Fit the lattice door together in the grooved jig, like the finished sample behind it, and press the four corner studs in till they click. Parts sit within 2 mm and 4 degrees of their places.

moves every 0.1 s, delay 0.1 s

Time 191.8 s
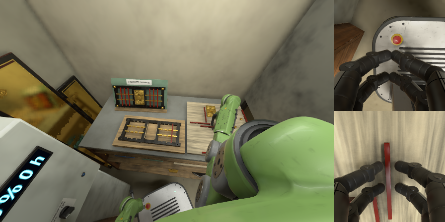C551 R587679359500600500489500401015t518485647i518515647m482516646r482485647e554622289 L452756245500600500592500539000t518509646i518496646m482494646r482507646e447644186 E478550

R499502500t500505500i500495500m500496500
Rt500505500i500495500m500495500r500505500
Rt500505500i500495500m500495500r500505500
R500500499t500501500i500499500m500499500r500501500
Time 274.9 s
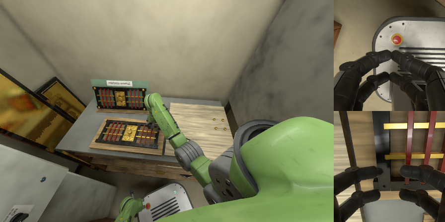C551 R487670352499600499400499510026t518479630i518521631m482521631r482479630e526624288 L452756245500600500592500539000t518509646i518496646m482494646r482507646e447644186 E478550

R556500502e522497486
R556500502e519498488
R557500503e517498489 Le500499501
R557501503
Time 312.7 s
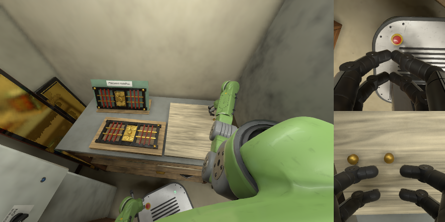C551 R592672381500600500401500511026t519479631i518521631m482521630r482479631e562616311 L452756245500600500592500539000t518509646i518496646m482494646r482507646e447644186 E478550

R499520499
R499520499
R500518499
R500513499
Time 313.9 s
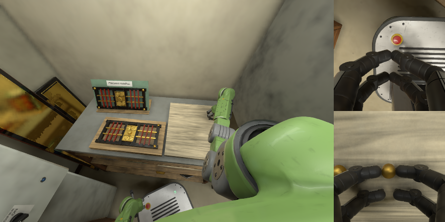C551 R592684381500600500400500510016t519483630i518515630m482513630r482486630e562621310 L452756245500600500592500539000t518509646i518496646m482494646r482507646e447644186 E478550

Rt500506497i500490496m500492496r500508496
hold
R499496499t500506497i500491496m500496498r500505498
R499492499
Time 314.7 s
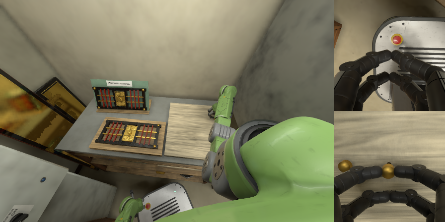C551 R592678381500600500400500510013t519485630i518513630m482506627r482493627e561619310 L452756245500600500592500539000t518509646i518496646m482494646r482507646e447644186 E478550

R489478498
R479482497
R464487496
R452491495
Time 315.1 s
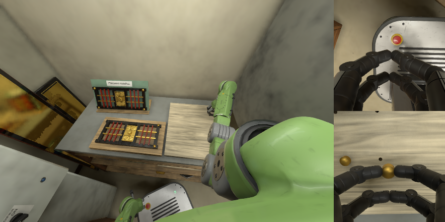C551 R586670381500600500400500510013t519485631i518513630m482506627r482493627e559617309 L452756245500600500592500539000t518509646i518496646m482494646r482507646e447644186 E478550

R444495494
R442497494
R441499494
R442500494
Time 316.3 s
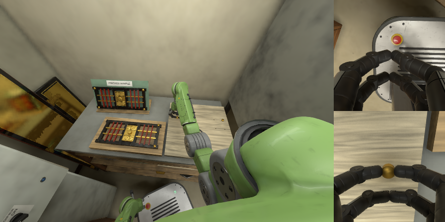C551 R515668374501600500400501510013t519485631i518513630m482506627r482493627e533622300 L452756245500600500592500539000t518509646i518496646m482494646r482507646e447644186 E478550

R443500494
R443499494
R443499494
R443499494
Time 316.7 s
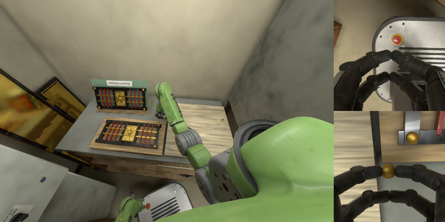C551 R492668371501600500400501510013t519485631i518513630m482506627r482493627e524622303 L452756245500600500592500539000t518509646i518496646m482494646r482507646e447644186 E478550

R443499494500500501500
R443499494
R443498494e470487509
R444499494
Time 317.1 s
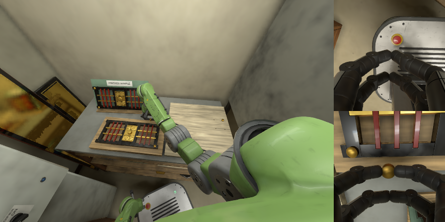C551 R465668369501600499401501510013t519485631i518513630m482506627r482493627e509618307 L452756245500600500592500539000t518509646i518496646m482494646r482507646e447644186 E478550

R445499495
R450499495
R461498496
R475499498
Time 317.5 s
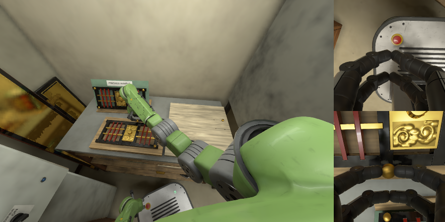C551 R446668366501600499401501510013t519485631i518513630m482506627r482493627e499613310 L452756245500600500592500539000t518509646i518496646m482494646r482507646e448644186 E478550

R489499499
hold
hold
hold
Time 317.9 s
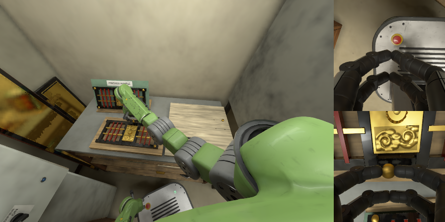C551 R441668366501600500400501510013t519485631i518513630m482506627r482493627e494610311 L452756245500600500592500539000t518509646i518496646m482494646r482507646e448644186 E478550

hold
hold
R501499500
R502499501
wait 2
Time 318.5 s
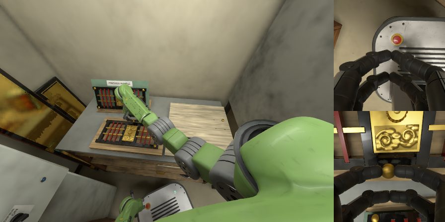C551 R441668367500600500400500510013t519485631i518513630m482506627r482493627e495610311 L452756245500600500592500539000t518509646i518496646m482494646r482507646e448644186 E478550

hold
R502499499
R505499500 B501501502
R509499501500501500500 B501502505
R512500502500502500500 B502503507
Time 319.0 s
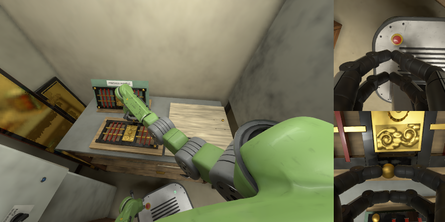C551 R442668367500600500400500510013t519485631i518513630m482506627r482493627e495610311 L452756245500600500592500539000t518509646i518496646m482494646r482507646e447644186 E478550

R514500502500502500500 B502503509
R517499502500502500500 B503504512
R521499503500503500500 B504505514
R525500503500503500500 B505506516
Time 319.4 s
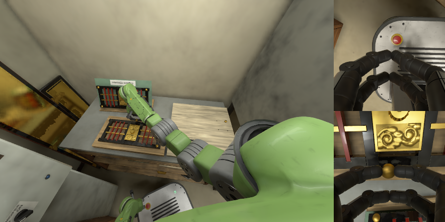C551 R448668368500600500401500513013t519485631i518513630m482506627r482493627e499614310 L452756245500600500592500539000t518509646i518496646m482494646r482507646e447644186 E478550

R526500503500503499500 B505507518
R529500504500504499500 B505508520
R531499503500505500500 B505508521
R533499502499505500500 B506508522
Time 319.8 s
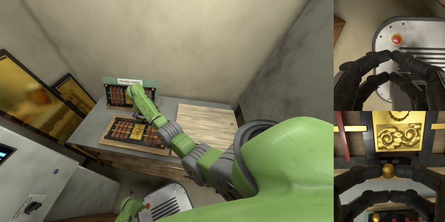C551 R458668370500600500402500517013t519485631i518513630m482506627r482493627e505617309 L452756245500600500592500539000t518509646i518496646m482494646r482507646e447644186 E478550

R535499503499504499500 B506509523
R536500503500504499500 B506509524
R536501502500505499500 B506509525
R536499501500505500500 B507509525
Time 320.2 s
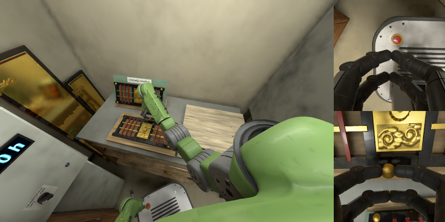C551 R472668371500600500403500524013t519485631i518513630m482506627r482493627e512620307 L452756245500600500592500539000t518509646i518496646m482494646r482507646e447644186 E478550

R537499500500505500500e519502493 Le500501500 B507510525
R537500500500505500500 B507509525
R536500499499505499500 B506509524
R534499499499505499500 B506509523
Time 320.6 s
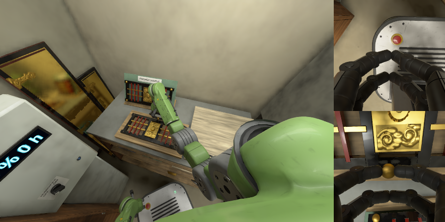C551 R489668372500600500405499532013t519485631i518513630m482506627r482493627e521622304 L452755245500600500592500539000t518509646i518496646m482494646r482507646e447644185 E478550

R533499498500504499500 B506509522
R531499497500504500500 B506508522
R529500497500504500500 B505507520
R527500497500504500500 B505507518
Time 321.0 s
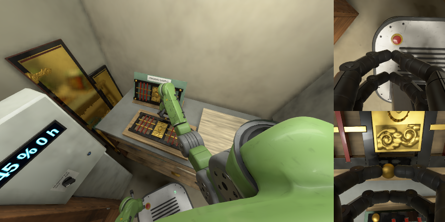C551 R502668371500600500407500537013t519485631i518513630m482506627r482493627e527624301 L452756245500600500592500539000t518509646i518496646m482494646r482507646e447644185 E478550

R524499497500503499500 B504506516
R521499497499503499500 B504505515
R518500497 B503504513
R515499498500502500500 B503504510
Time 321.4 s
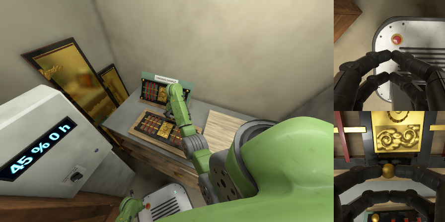C551 R512668370500600500409500542013t519485631i518513630m482506627r482493627e531624299 L452755245500600500592500539000t518509646i518496646m482494646r482507646e447644186 E478550

R511500498 B502503507
R508499498500501500500 B501502505
hold
hold
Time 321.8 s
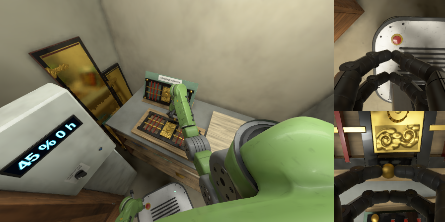C551 R516668370500600500410500543013t519485631i518513630m482506627r482493627e533624298 L452756245500600500592500539000t518509646i518496646m482494646r482507646e448644186 E478550

hold
hold
R499499500
R494499503
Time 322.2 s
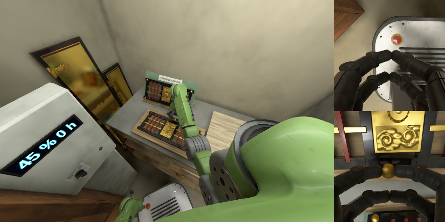C551 R516668370500600499410500543013t519485631i518513630m482506627r482493627e533624298 L452755245500600500592500539000t518509646i518496646m482494646r482507646e447644186 E478550

R486499507
R473500513
R463500519
R456499524
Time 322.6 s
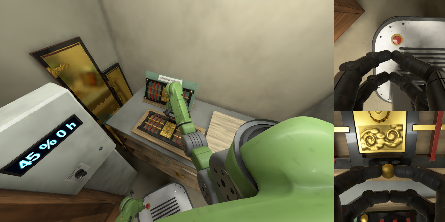C551 R508668374500600499410501543013t519485631i518513630m482506627r482493627e530624302 L452755246500600500592500539000t518509646i518496646m482494646r482507646e447644186 E478550

R453499526
R451499526
R451500525501501501500
R454502524
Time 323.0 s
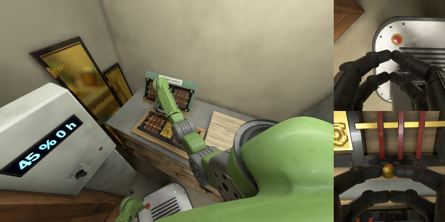C551 R486669386501600498410502544012t519485631i518513630m482506627r482493627e516616317 L452755245500600500592500539000t518509646i518496646m482494646r482507646e447644186 E478550

R459505521
R469505516502500501500
R479504511
R490502505
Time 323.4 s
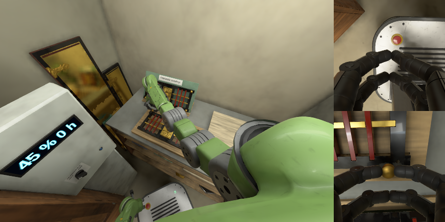C551 R472671393501600499410502544012t519485631i518513630m482506627r482493627e508607325 L452756245500600500592500539000t518509646i518496646m482494646r482507646e448644185 E478550

hold
hold
hold
R500503500
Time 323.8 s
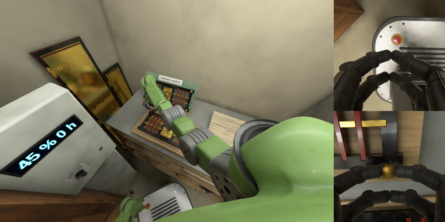C551 R471671394500600500410500544012t519485631i518513630m482506627r482493627e507607326 L452755245500600500592500539000t518509646i518496646m482494646r482507646e447644186 E478550

R499505500
R499506500
R500505500
R501503500
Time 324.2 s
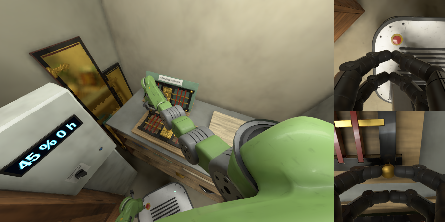C551 R471674394500600500410500544012t519485631i518513630m482506627r482493627e507607326 L452755245500600500592500539000t518509646i518496646m482494646r482507646e448644185 E478550

R502501501
R500500500
R498500498
R498499497
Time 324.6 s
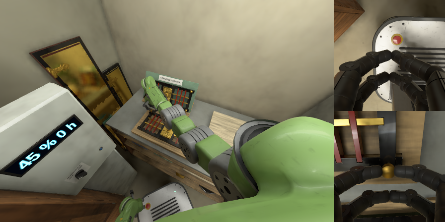C551 R471674394500600500410500544012t519485631i518513630m482506627r482493627e507607326 L452755245500600500592500539000t518509646i518496646m482494646r482507646e447644186 E478550

R501499496
R503500497
R504500499
R503499501
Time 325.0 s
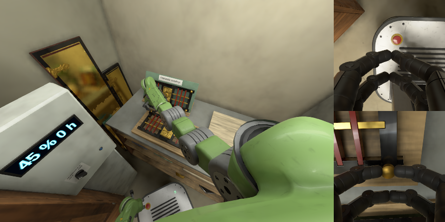C551 R471674393500600500410500544013t519485631i518513630m482506627r482493627e507608325 L452755245500600500592500539000t518509646i518496646m482494646r482507646e447644186 E478550

R501500502
R500501501
R499502499
Rt500506496i501492496r500501499
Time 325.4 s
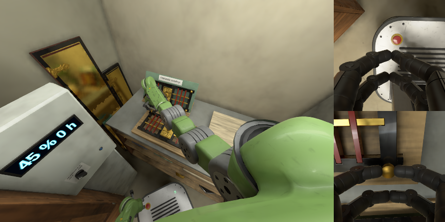C551 R471675394500600500410500544013t519485631i518513630m482506627r482493627e507607326 L452755245500600500592500539000t518509646i518496646m482494646r482507646e447644185 E478550

R500499498
hold
hold
hold
hold
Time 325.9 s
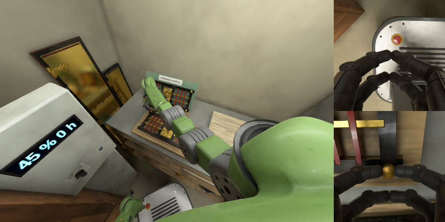C551 R471675394500600500410500544012t519485630i518513631m482506627r482493627e507608326 L452755245500600500592500539000t518509646i518496646m482494646r482507646e447644186 E478550

hold
R500500498
hold
hold
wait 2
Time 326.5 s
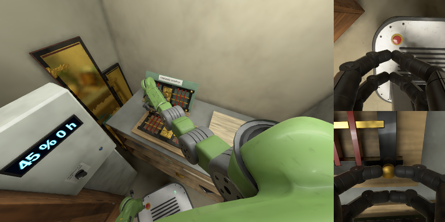C551 R471675394500600500410500544012t519485630i518513631m482506627r482493627e507608326 L452755245500600500592500539000t518509646i518496646m482494646r482507646e447644186 E478550

R501501499i501490496m500497499r500503499
R501503499i501490495
R501503500i501490495
R501501501i501490495
R500499500
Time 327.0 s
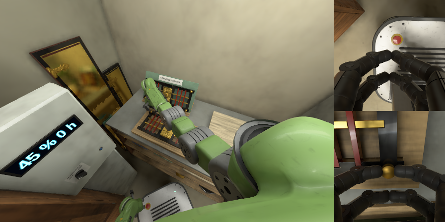C551 R471677394500600500410500544012t519485630i518513631m482506627r482493627e507608326 L452755245500600500592500539000t518509646i518496646m482494646r482507646e447644186 E478550

R499499498
R499499497i501491496m500498499r500502499
R501500496
R502500497
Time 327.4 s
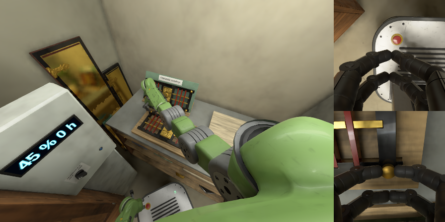C551 R470677393500600500410500544012t519485630i518513631m482506627r482493627e507608325 L452755245500600500592500539000t518509646i518496646m482494646r482507646e447644186 E478550

R503500499
R502500501
R500501500t500504498i501493497m500499499r500501499
Rt500501499i500497499m500499500r500501500
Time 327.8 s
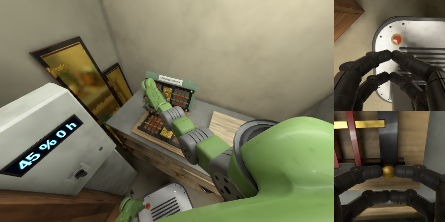C551 R471677393500600500410500544012t519485630i518513631m482506627r482493627e507608326 L452755245500600500592500539000t518509646i518496646m482494646r482507646e447644186 E478550

Rt500499500i500501500m500501500r500499500
Rt500499500m500501500r500499500
R501499499t500498500i500502500m500502500r500498500
Rt500498500i500502500m500503500r500497500
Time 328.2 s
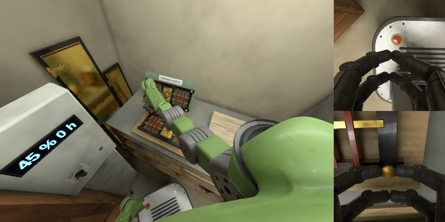C551 R471677393500600500410500544015t519484631i518515631m482507628r482492628e507608326 L452755245500600500592500539000t518509646i518496646m482494646r482507646e447644185 E478550

Rt500495500i500505500m500508501r500492501
Rt500497500m500509502r500491502
Rt500499500i500503499m500508502r500492502
Rm500506502
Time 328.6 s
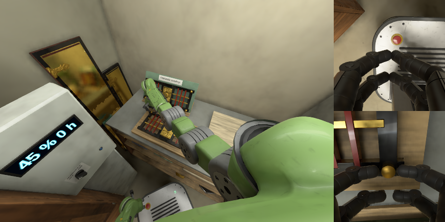C551 R471677393500600500410500544023t519479630i518519631m482513628r482486629e507608326 L452755245500600500592500539000t518509646i518496646m482494646r482507646e447644186 E478550

Rr500497501
hold
hold
R501497499
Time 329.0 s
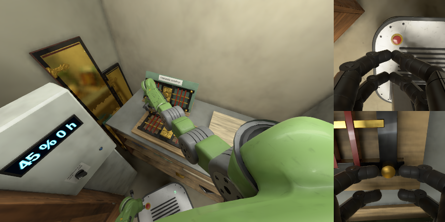C551 R471677393500600500410500544024t519480630i518520630m482519630r482481630e507608326 L452755245500600500592500539000t518509646i518496646m482494646r482507646e447644186 E478550

R501493499
R500490499
R500488499
R500491499
